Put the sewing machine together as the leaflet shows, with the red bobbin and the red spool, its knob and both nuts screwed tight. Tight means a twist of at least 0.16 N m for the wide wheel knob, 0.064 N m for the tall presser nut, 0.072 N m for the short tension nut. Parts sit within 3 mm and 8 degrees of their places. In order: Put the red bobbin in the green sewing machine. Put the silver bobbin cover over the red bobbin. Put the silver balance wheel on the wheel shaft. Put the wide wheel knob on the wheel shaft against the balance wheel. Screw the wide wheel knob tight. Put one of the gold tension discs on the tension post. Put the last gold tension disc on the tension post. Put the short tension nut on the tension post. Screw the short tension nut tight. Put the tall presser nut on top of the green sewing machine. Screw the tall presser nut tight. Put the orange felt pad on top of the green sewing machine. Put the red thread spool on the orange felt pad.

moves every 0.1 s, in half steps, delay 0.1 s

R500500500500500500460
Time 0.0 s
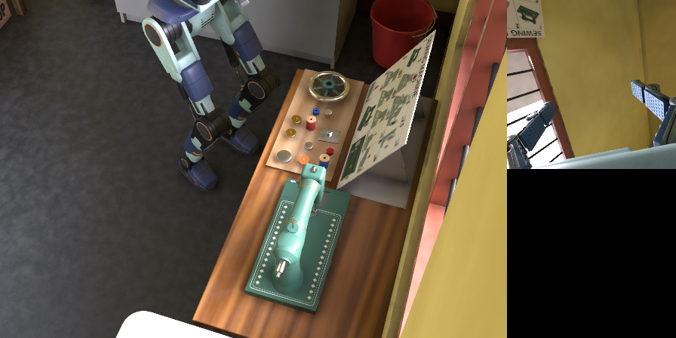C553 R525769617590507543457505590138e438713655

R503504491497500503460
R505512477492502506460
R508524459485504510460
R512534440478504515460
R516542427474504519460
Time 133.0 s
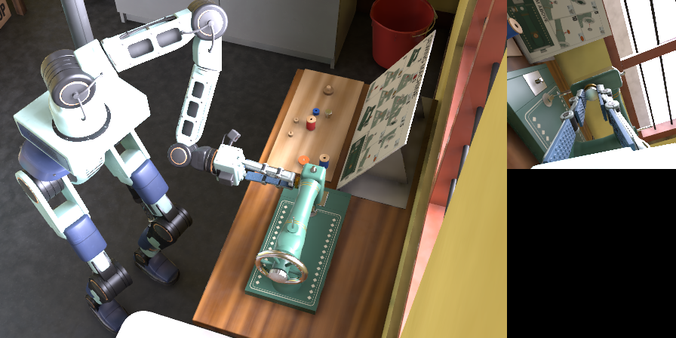C553 R511851508595500468496401488024e463778577

hold
R499500499500500500515
R499500499501500501510
R500500500
hold
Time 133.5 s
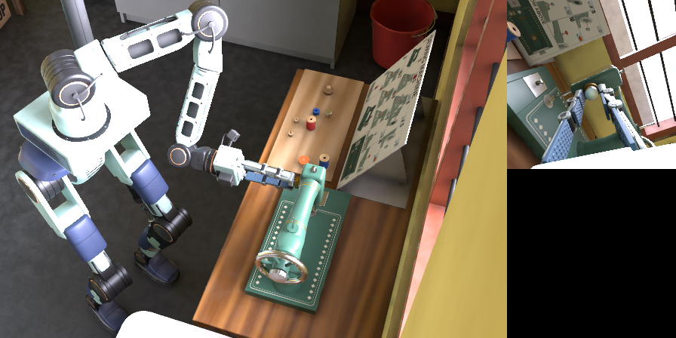C553 R510851508595501468496401485034e463778576

R501500501476500508500e490518526
R500500500433500522500
R500500503405500532500
R500500500394500535500e460556578
R500500500394500535500
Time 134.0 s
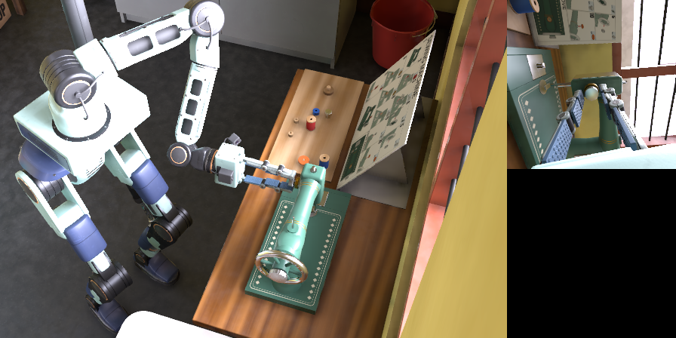C553 R510851508595501469510404526034e459784586

R499500501396500535500e450564568
R499500501394500535500
R500500500395500533500e440576559
R500500500398500533500
R500500503395500533500e434574545
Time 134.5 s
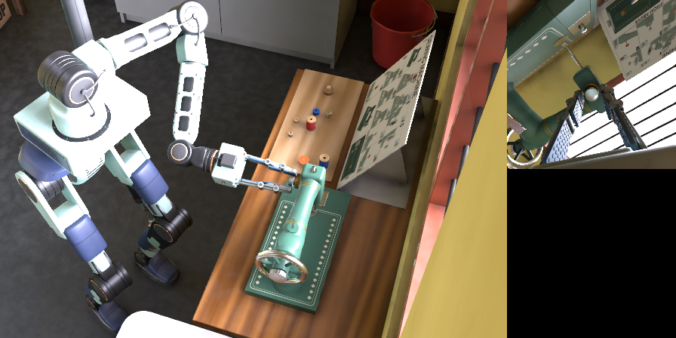C553 R510851508595501469531486594034e442807606

R499500501394502535500
R500500500398502533500
R500500500409500530500e472532509
R500500500429500524500e497504500
R500502500457500514500
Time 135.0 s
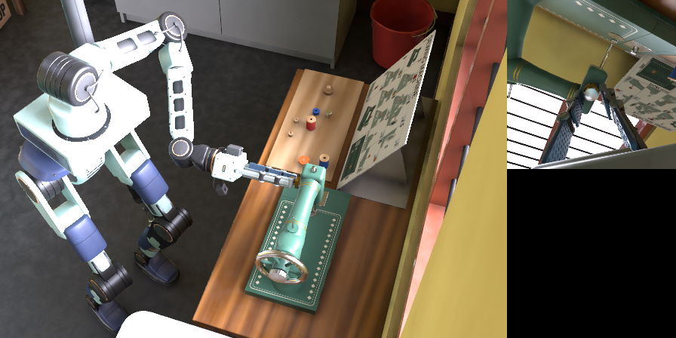C553 R510851508595501468520575563034e431819612

R500502500482500505500
R500500500
R500500500500500500500
R500500500500500500479
hold
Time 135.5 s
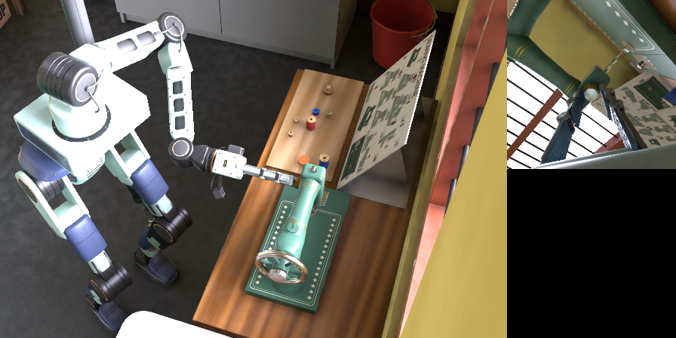C553 R510851508595501468517583552034e430820612

hold
hold
hold
hold
R500502500522500494500
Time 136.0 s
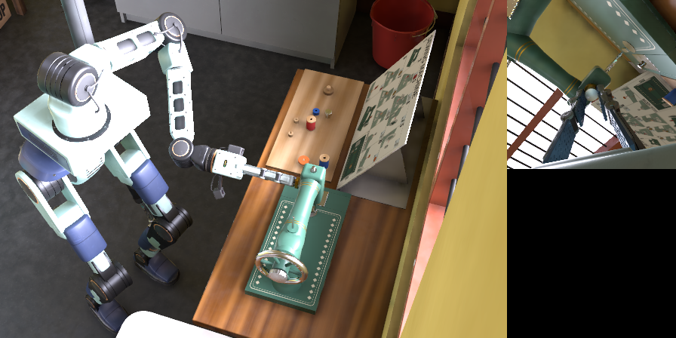C553 R511851508595501468517583552023e430820612

R500502500562500481500
R500502500587500472500
R500502500597500470500
R500502500598500468500e559428460
R500502500597500470500
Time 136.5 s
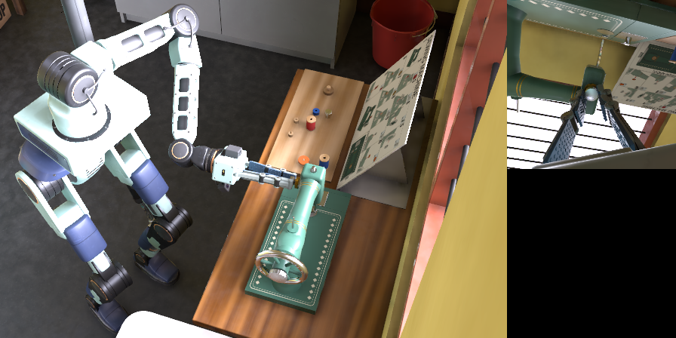C553 R511851508595501468530528591023e445803604

R500502500597500470500e551434452
R500502500597502470500
R499502499598502468500
R499502499598500468500e542442438
R499502499597500470500
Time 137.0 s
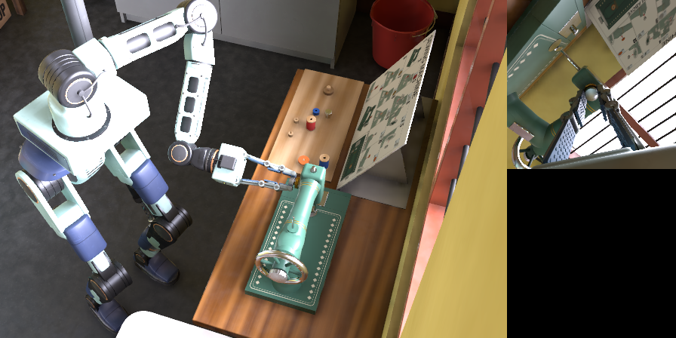C553 R511851508595501468527445579023e456789592

R499502499597500470500
R499500499597502470500e521462446
R499500499595502468500e506486481
R499500499576500475500e504494493
R499500499538500489500
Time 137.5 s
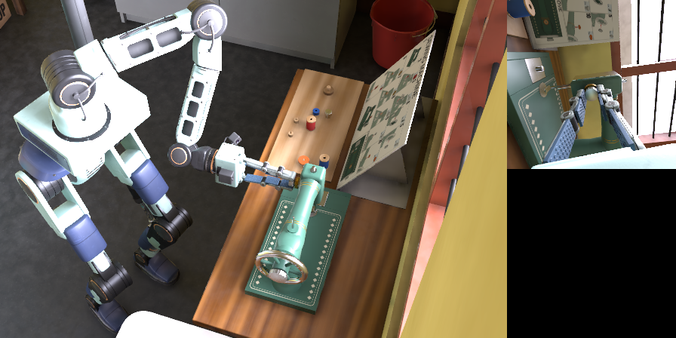C553 R511851508595501468499400496023e463778577

hold
hold
R499500499499500501514
R499500499499500501510
R500500500500500500500
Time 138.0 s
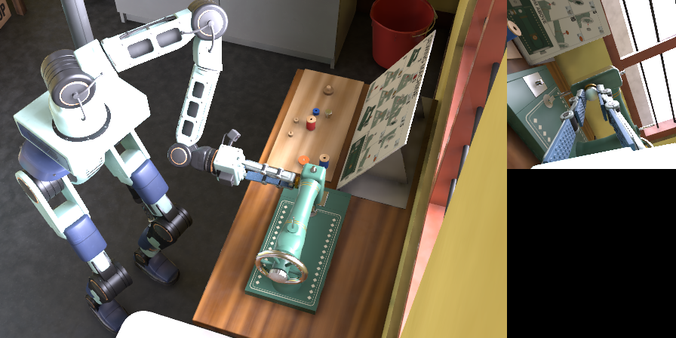C553 R510851508595501468497401487031e463778577

hold
R501500501493500502500
R500500500455500516500
R500502500416500528500e471546569
R500500503401500533500
